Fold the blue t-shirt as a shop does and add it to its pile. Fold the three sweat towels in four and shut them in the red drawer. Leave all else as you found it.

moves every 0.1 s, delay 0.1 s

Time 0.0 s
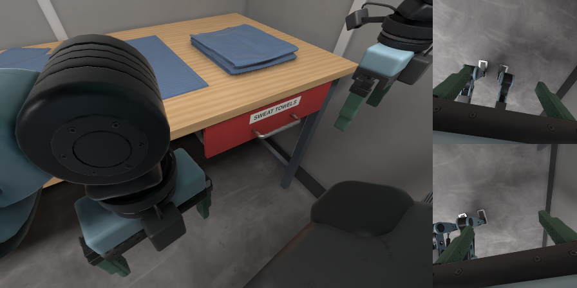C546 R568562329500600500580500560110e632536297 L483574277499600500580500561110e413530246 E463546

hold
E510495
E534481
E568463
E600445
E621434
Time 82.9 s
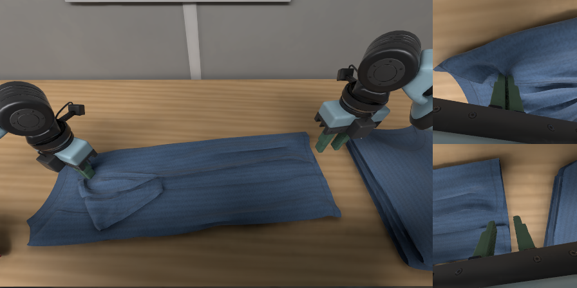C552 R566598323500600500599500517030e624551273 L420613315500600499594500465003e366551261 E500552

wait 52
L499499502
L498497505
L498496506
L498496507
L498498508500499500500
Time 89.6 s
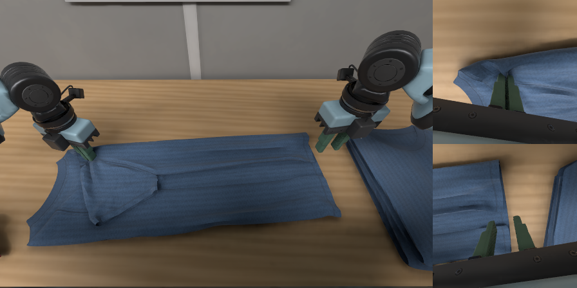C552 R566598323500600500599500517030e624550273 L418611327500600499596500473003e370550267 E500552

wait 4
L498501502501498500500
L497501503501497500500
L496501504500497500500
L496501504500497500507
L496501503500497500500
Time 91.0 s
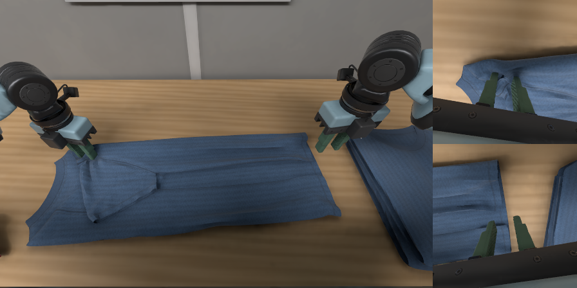C552 R566598323500600500599500517030e624550273 L414612329500600500598500480027e369550267 E500552

L499493501500498500500
L501488502500497500503
L504483503500497500500
L505480503500497500503
L505478504500496500500
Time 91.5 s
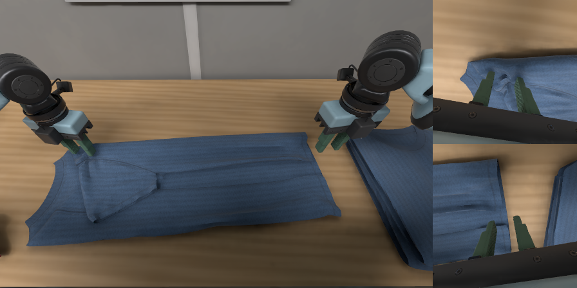C552 R566598323500600500599500517030e624550273 L415606329500600500599500485039e370548267 E500552

L506479504500496500500
L513482505500496500500
L522486505501497500500e510493513
L531490506502497500500e514494517
L538493507502497500500e517498519
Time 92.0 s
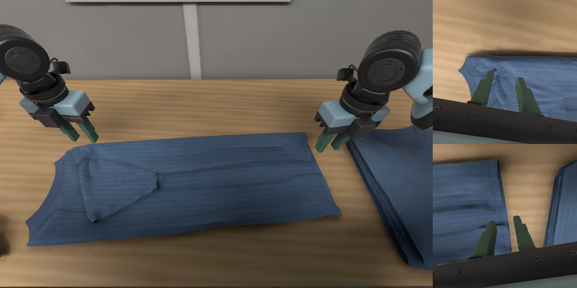C552 R566598323500600500599500517030e624550273 L423597332500600501600500492038e374545273 E500552

L540495507502497500500e520500521
L540494507502497500500e520498520
L540494506503497500500e523497521
L541494506503497500500e524497520
L541494507502497500500
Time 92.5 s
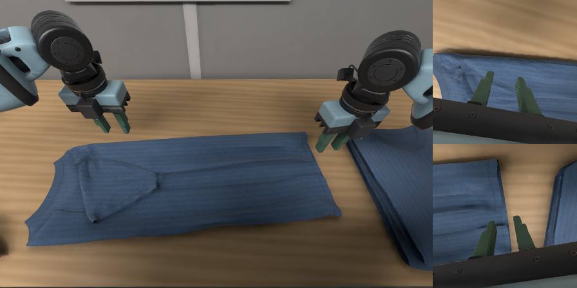C552 R566598323500600500599500517030e624550273 L444593335499600506600501498038e386543285 E500552

L540494507502497500500
L540494507503497499500
L540494507503497499500
L540494507503497500500
L540494506503497500500e534493515
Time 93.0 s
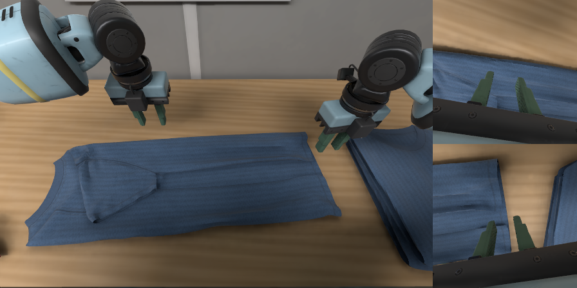C552 R566598323500600500599500517030e624550273 L466590339500600510600500504038e403543294 E500552

L540494506502497500500e534492513
L537494506502498500500
L523497504502499500500
hold
L500500500
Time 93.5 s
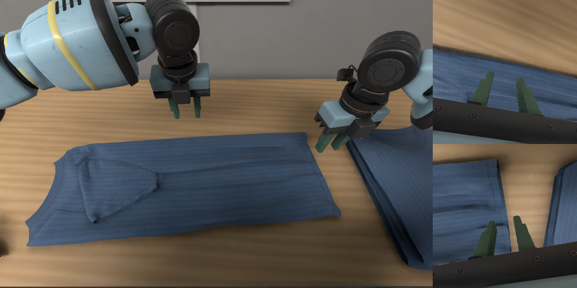C552 R566598323500600500599500517030e624550273 L483587341499599514600500507038e416540299 E500552

hold
hold
R499500500
R497500500 B500498500
R496500500 B500496500
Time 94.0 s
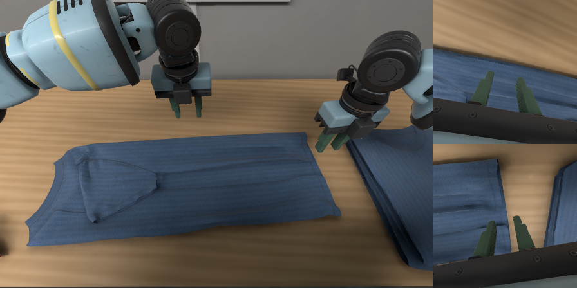C552 R566598323500600500599500517030e624550273 L483587341499599514600500507038e416541299 E500552

R496500500 B500494500
R494500500 B500493500
R492500500 B500492500
R491500500 B500491500
R490500500 B500490500
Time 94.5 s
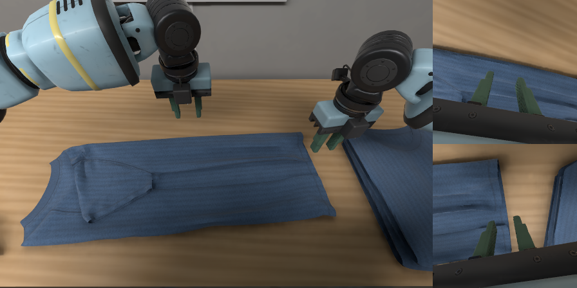C552 R562598323500600500599500517030e623551275 L483587341499599514600500507038e416541299 E500552

R489500500 B499489500
R488500501 B499487500
R486500500 B500486500
R486500500 B500486500
R485501500 B500485500
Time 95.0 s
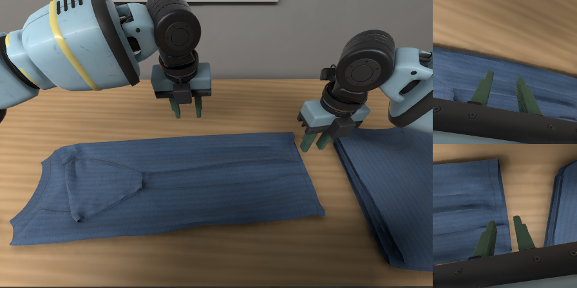C552 R556598323500600500599500517030e618551279 L483587341499599514600500507038e416541299 E500552

R484500500 B500484500
R484500500 B500484500
R484500500 B500484500
R483500500 B500483500
R483500501 B500483501
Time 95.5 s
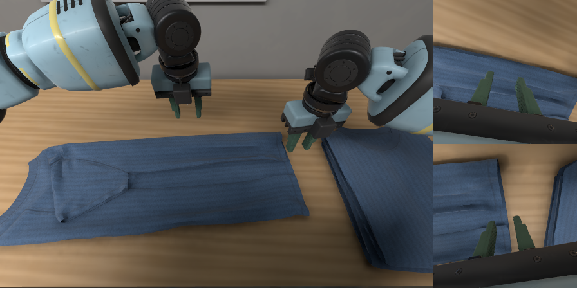C552 R547598323501600500599500517030e613552284 L483587341499599514600500507038e417541299 E500552

R484500501e488497509 B499483501
R484500500 B499484500
R484500499 B500484500
R484500500 B500485500
R485500501 B500485500
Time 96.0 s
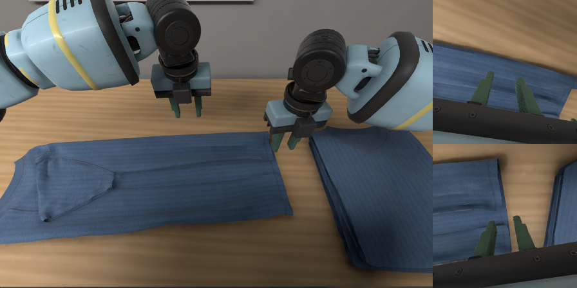C552 R538598323501600500599499517030e606552288 L483587341499599514600500507038e416540299 E500552

R486500500 B500486500
R487499500 B500487500
R488500500 B500488500
R489500500 B500489500
R490500500 B500490500
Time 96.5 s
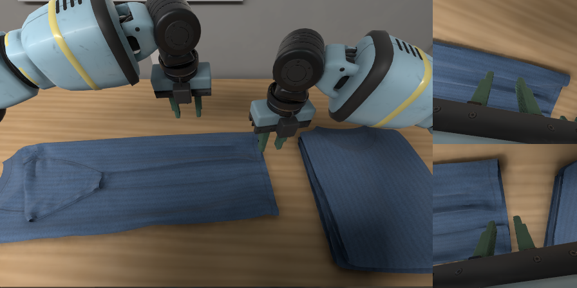C552 R531598323500600500599500517030e600552291 L483587341499599514600500507038e416540299 E500552

R491500500 B500491500
R492500500 B499492500
R494500501 B499494500
R496500500 B500495500
R497500500
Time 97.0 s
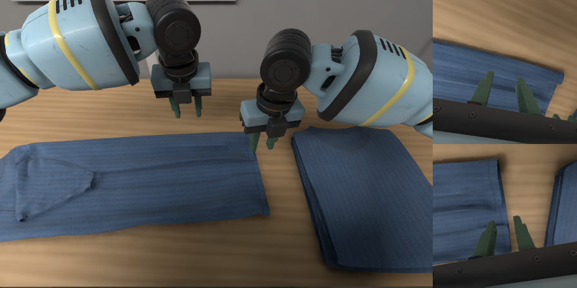C552 R527598324500600500599500517030e597552293 L483587341499599514600500507038e416540299 E500552

B500498500
R499500500
hold
hold
hold
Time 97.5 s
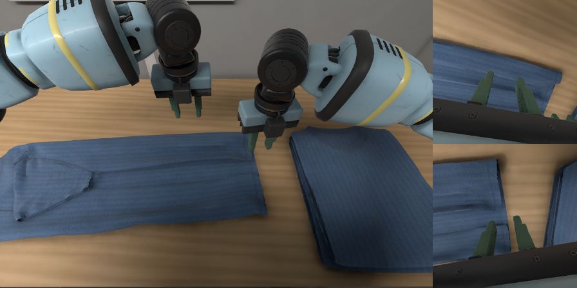C552 R526598323500600500599500517030e596552293 L483587341499599514600500507038e416540299 E500552

R499501494500501500500 L503503501
R498502486500502500504 L508506502499500500500
R498503478500502500500 L513509504498500500500
R497504472500503500503 L515511505498500500500
R496505469500503500500 L516513505497500500500
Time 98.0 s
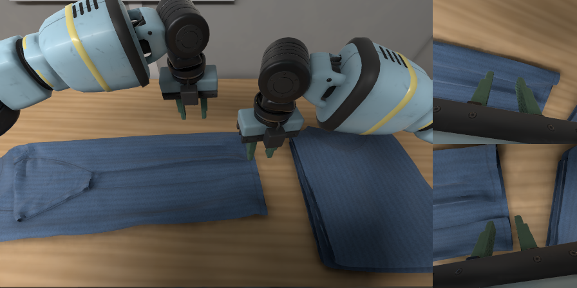C552 R525599315500600500599500513037e598554292 L488591343499599511600500507038e421542300 E500552

R496505469500503500503 L517514505497500499500
R497505471499504500500 L518513505498500499500
R497506474499504501500 L520512504498500500500
R496506479 L523513502
R496507484e498503500 L525513500
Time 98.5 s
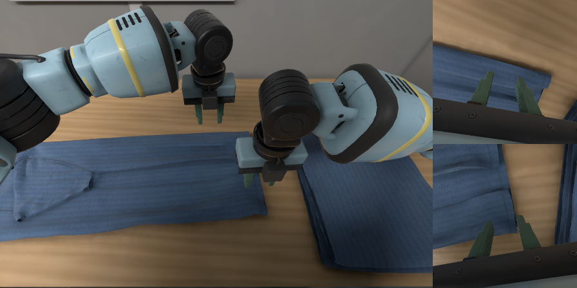C552 R523602300500600500600500507040e599558291 L499598345499600506600500507038e433546301 E500552

R496507489e497501501 L526512499
R496507491 L528512499
R496507491 L529513498
R497507492 L528512498e528503497
R497506494 L523509498e522502496
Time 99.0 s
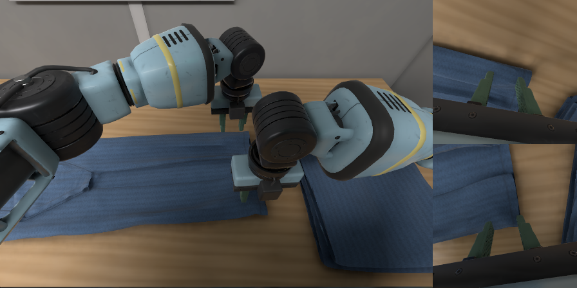C552 R521606295500600500600500507040e597559291 L513605344499600506600501507038e448549300 E500552

R498505495 L516506499e515501497
L508504499
L502501500
hold
hold
R500504502500500500503 L497504500499500499504
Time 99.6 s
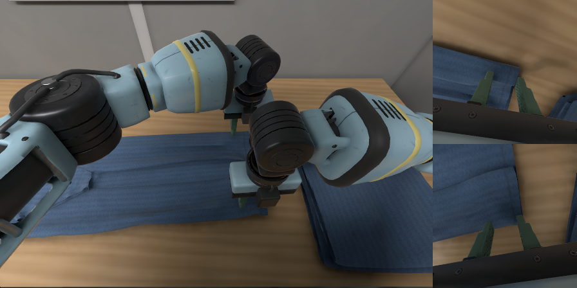C552 R520607293500600500600500508040e597560291 L518606344499600507600500507038e453549299 E500552

R500508504500500500504 L494508499498500499506
R499509505 L492510499498500500500
R500509504 L493509499498500500500
R500508502 L495508499
R500507501 L498507500
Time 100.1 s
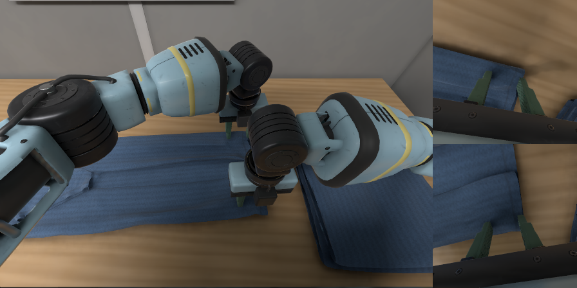C552 R520611295500600500600500508044e597562290 L515610343500600504600500508044e450552300 E500552

R499506500 L500506500
R500506500 L501506500
R500506500 L501506500
R500506500 L500507500
R500504500
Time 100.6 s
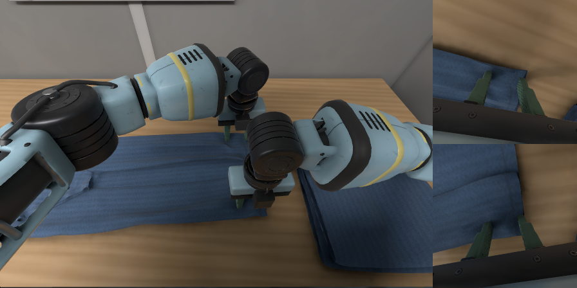C552 R520614296500600500600500508044e597564290 L515613343500600504600500508044e450554300 E500552

hold
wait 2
R500503500500500500493 L500506500500500500493
R499503500500500500490 L499506500500500500490
R498503500500500500490 L498506500499500501490
R498503500499500500490 L497506500499500501490
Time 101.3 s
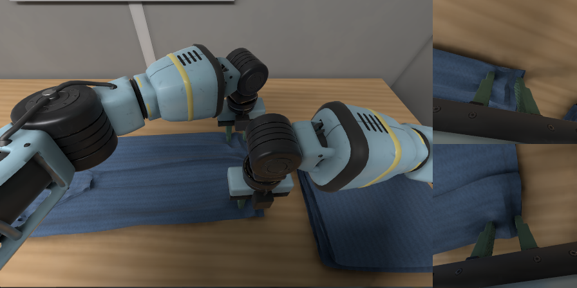C552 R520614296500600501600500508034e597564290 L514613343500600504600500508034e450554300 E500552

R498503500 L497506500
R498503500500500500492 L496506500500500500492
R498503500 L496506500
R498503500500500500493 L496506500500500501493
R498503500 L496506500
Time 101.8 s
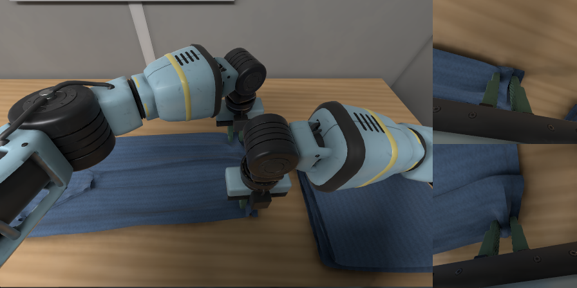C552 R518614296500600500600500508013e596564291 L514613343500600504600499507013e448554300 E500552

R498503500499500500495 L496506500500500501495
R497503500 L496506500
L496506500
R498503500 L495506500
R498503500
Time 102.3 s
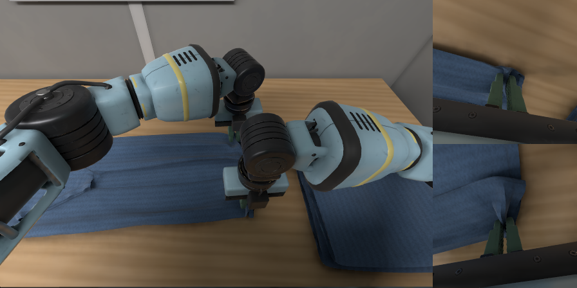C552 R517614295500600500600500508007e594564291 L512613343500600504600499507008e447554300 E500552

R498503500
hold
hold
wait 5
R497496500 L495499500
R495488500 L493490500
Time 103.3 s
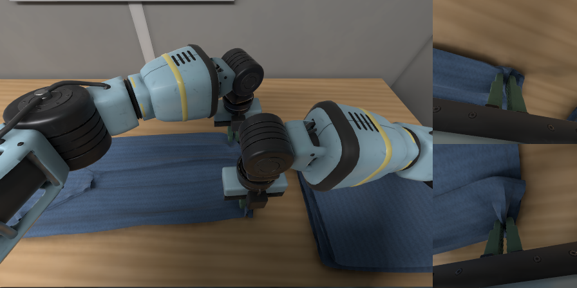C552 R516613295500600500600500508006e594564291 L511612343500600504600500507007e446554300 E500552

R492479500 L492479499
R490472499501500500495 L490471499500500500495
R487469498e485481509 L488468499e486481503
R485469498e483479510 L485469498e484481502
R484470499e483471510 L484469499e484483501
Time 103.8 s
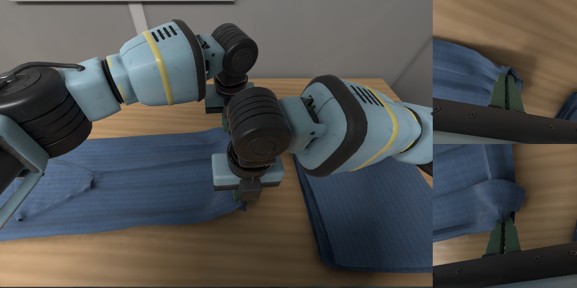C552 R511599295500600501600500508004e587556295 L506598342500600504600500507003e439546301 E500552

R484471499e483469509 L484470499e485485500
R483470499e481474507 L483470499e484485500
R482472498499500500500e481474506 L482472498e484486499
R480472498e480468504 L480472499
R479473498 L479472499
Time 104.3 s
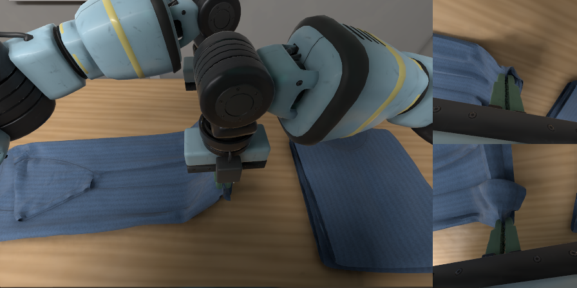C552 R501584294500600500600500507004e577540299 L496582342500600504600500507003e430538301 E500552

R479474498 L478473498
R480475498 L479475498
R483479498e482477499 L483479499
R488485499e489475498 L488485499
R494492499e496484497 L495492499
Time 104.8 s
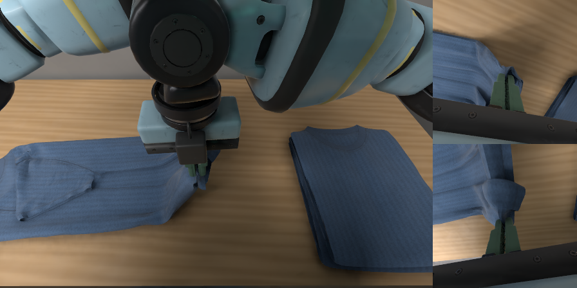C552 R491571293500600500600500507004e568529299 L486570341500600504600500507003e422532300 E500552

R499498500e499497500 L498499500
Re500500500
hold
hold
hold
hold
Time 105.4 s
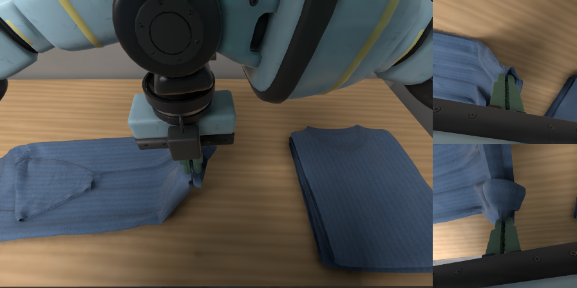C552 R491571294500600500600500507004e567528299 L486570341500600504600500507003e422533300 E500552

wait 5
B500501500
B500504500
B499509500
B499513500
B498518500
B498521500
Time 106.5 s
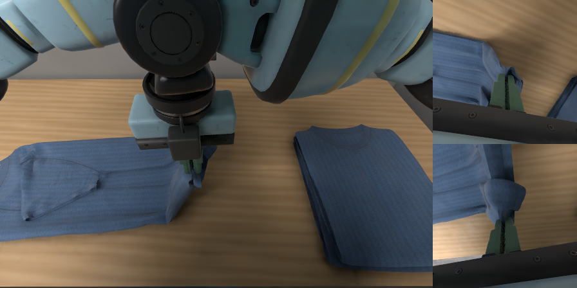C552 R491571293500600500600500507004e567528299 L486570341500600504600500507003e422533300 E500552

B498525499
B498528499
B497531500
B497533500
B497535500
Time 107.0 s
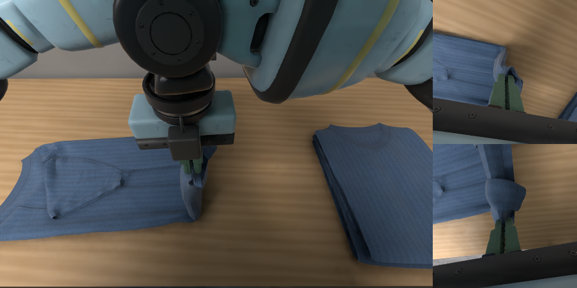C552 R491571294500600500600500507004e569528300 L486570341500600504600500507003e424533300 E500552

B497536499
B497537499
B497538500
B497538500
B497537500
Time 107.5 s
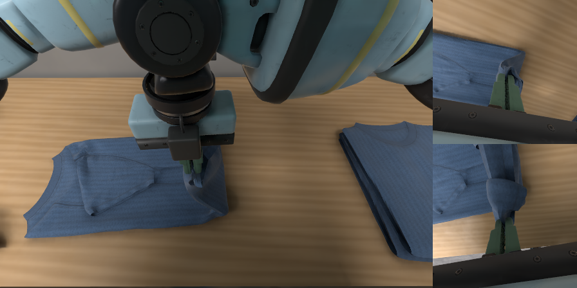C552 R491571294500600500600500507004e567528299 L486570341500600504600500507003e422533300 E500552

B497536499
B497534499
B497532499
B497530500
B498527500
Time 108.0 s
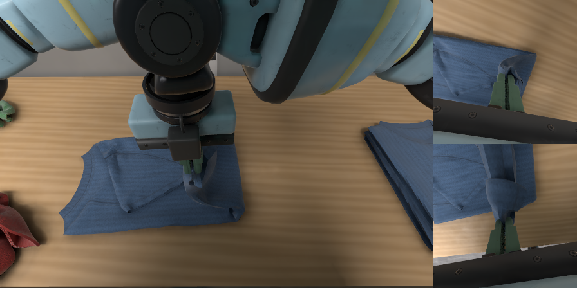C552 R491571294500600500600500507004e567528299 L486570341500600504600500507003e422533300 E500552

B498523500
B498520500
B499516500
B499512500
B499507500
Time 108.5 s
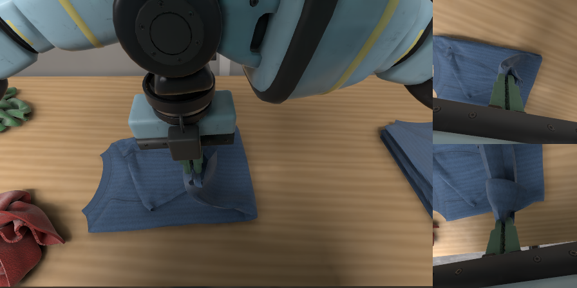C552 R491571294500600500600500507004e568528299 L486570341500600504600500507003e422533300 E500552

hold
hold
hold
hold
hold
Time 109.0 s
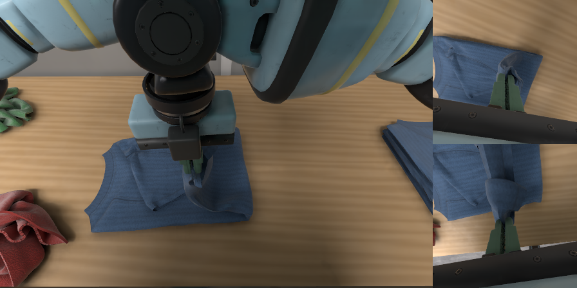C552 R491571294500600500600500507004e567528299 L486570341500600504600500507003e422533300 E500552

hold
hold
hold
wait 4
R495504499 L495505500
R490510498 L489510500
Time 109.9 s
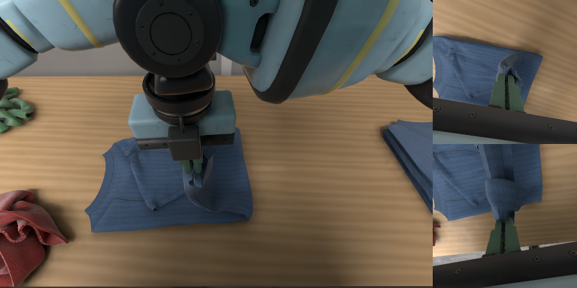C552 R490572293500600500600500507004e566528299 L485570341500600504600500507003e421533300 E500552

R483516498 L483516500
R479520497 L479519499
R477522497 L477521499
R477522496 L477522500
R479523496 L479523500
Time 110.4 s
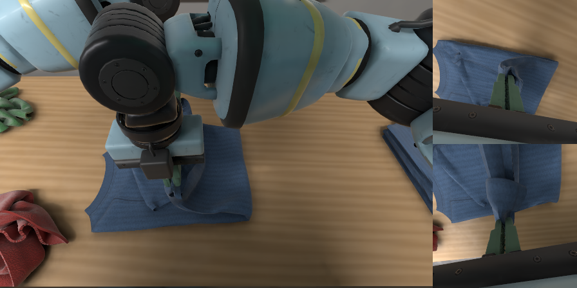C552 R479582292500600500600500507004e556534300 L474581341500600504600500507003e411539297 E500552

R479523497 L479524499
R480523497 L479524499
R480524497 L480524500e484510493
R480525497 L481524500e485508493
R481524497 L481525500
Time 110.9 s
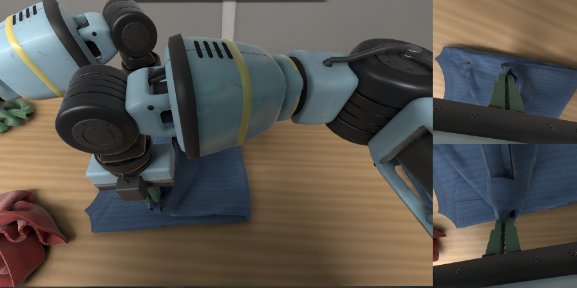C552 R468595291500600500600500507004e545541299 L463594341500600504600500507003e401546293 E500552

R481525497 L480525499
R482524497e483510495 L482524500
R486520497 L486520500
R490514498 L490515500
R495508499 L495508501
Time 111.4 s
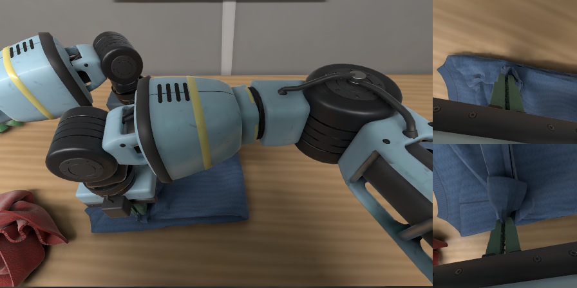C552 R460607289500600500600500507004e537546296 L455605340500600504600500507003e395551290 E500552

hold
L499500500
hold
hold
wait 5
R497501495499500502500 L497501499500499502500
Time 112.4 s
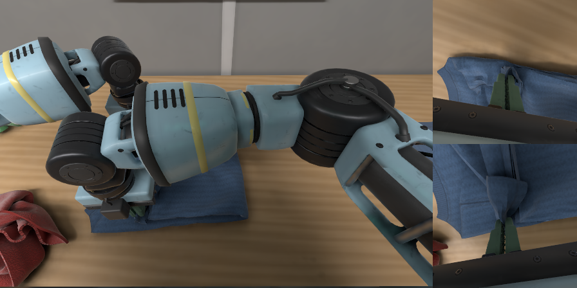C552 R460607289500600500600500508004e537547296 L454606340500600504600500507003e395552289 E500552

R495502492499500504510 L494502498500499504510
R494501493500500504505 L493502499500500505506
R494500497500500503504 L494501500499500504513
R494500499499500503500 L494500500499500504500
R493500499499500504510 L493500499500500504508
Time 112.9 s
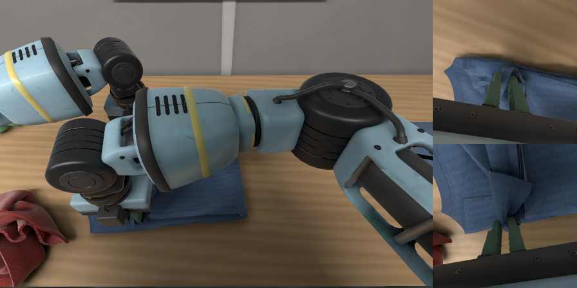C552 R457608287494600499599506508016e537548296 L451606340493600503599507508016e395551290 E500552

R491500499500500506500 L491500499500500505500
R488499499500500507506 L488499499500499507506
R487497499499500508500 L488498499499499508500
R488495499499500508500 L489496499499500508500
R494490500 L494490500
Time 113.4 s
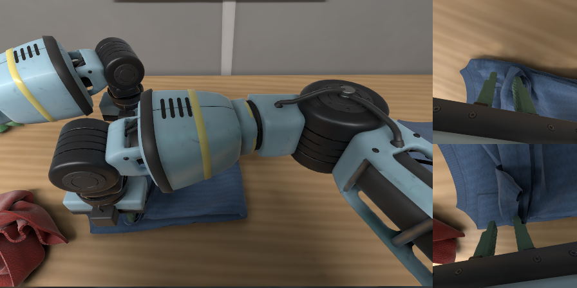C552 R451607286481598498598519508029e538551296 L445605339480598502598519508028e396549290 E500552

R500485500500500502500 L500484500
R504481500e505487503 L504480500e503487502
R508482501500500500496 L507481500500500500496
R514487503500500497500 L514488500500500498500
R519494504500500495496 L520495501500500496496
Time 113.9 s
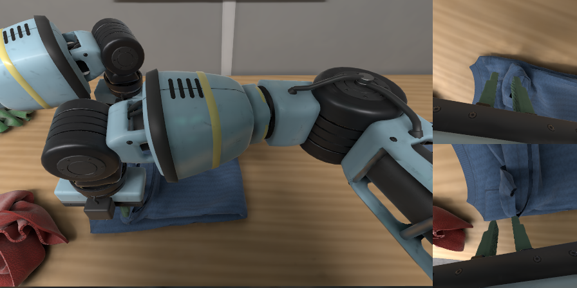C552 R454599287481598498598519507025e541546298 L448597339480598502598519508024e398545292 E500552

R522498505501500495500 L523498501500500495500
R524499505501500495496 L525499500501500495496
R525499504500500494500 L525499500501500495500
R523499504500500495500 L523499501500501495500
R515500503500500497500 L514500501500500496500
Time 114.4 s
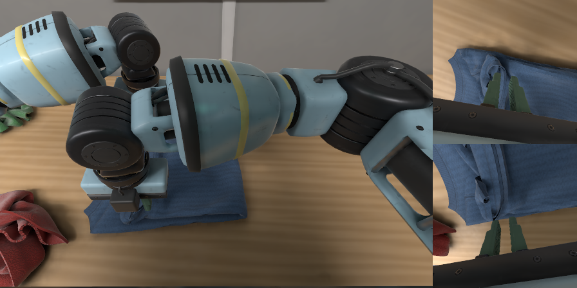C552 R466597289490599499599510507016e549544299 L461596340490599503599510508016e404546294 E500552

hold
R500500500500500499500 L500500500
R499500500
R501501501500500499496 L501501500500500500496
R507508504500500498500 L507508498500501498500
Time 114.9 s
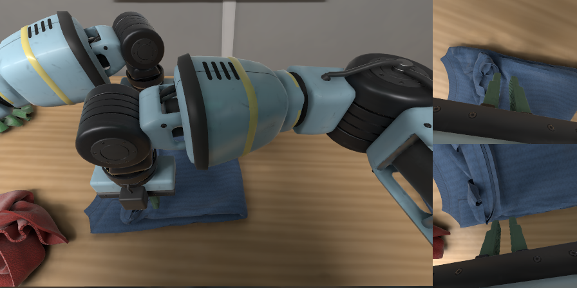C552 R468598289492600499599508507012e549544299 L463596340491600503599509508012e404547295 E500552

R512515507500500496497 L513515497500501495497
R514518509501500494500e502502500 L515518497501500494500
R512518508501500494500e501502500 L514517498501500495500
R507515505e501504500 L509515498500500497500
R503514502 L503514498
